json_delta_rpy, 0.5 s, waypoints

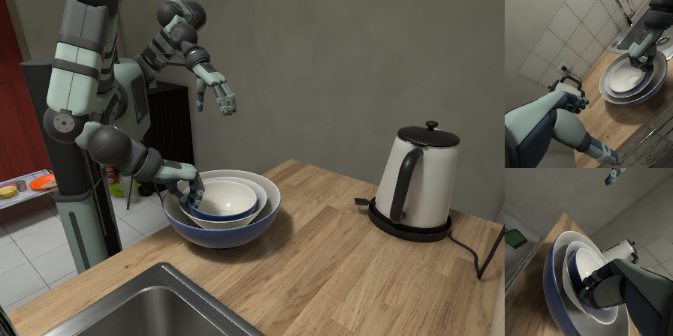R 311 -405 92, 21 5 -98, 91 35 21, 0, tips 13 32 104, 18 43 106, 2 41 103, -11 41 102. L 359 -189 230, 4 -8 -100, -71 70 -9, 81, tips 12 11 103, 18 -89 104, 4 -89 105, -11 -90 102. Camera 397 -987 443, 7 90 -43, 100 -8 0

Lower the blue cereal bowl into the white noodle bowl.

{"right": {"position": {"x": 1.6, "y": -2.7, "z": -2.9}, "rotation": {"roll": -0.6, "pitch": 2.2, "yaw": 0.0}, "grip": 0.01, "thumb": {"thumb_x": 0.2, "thumb_y": -1.2, "thumb_z": -0.7}, "index": {"index_x": -0.1, "index_y": 3.2, "index_z": 0.1}, "middle": {"middle_x": -0.8, "middle_y": 2.3, "middle_z": 0.1}, "ring": {"ring_x": -0.3, "ring_y": 2.2, "ring_z": -0.1}}, "left": {"position": {"x": -0.7, "y": -1.4, "z": 0.0}, "rotation": {"roll": 0.1, "pitch": 0.0, "yaw": 0.0}, "thumb": {"thumb_x": 0.1, "thumb_y": -0.6, "thumb_z": 0.4}, "index": {"index_x": 0.4, "index_y": 0.2, "index_z": 0.3}, "middle": {"middle_x": 0.1, "middle_y": -0.2, "middle_z": 0.0}, "ring": {"ring_x": 0.1, "ring_y": 0.3, "ring_z": 0.0}}}
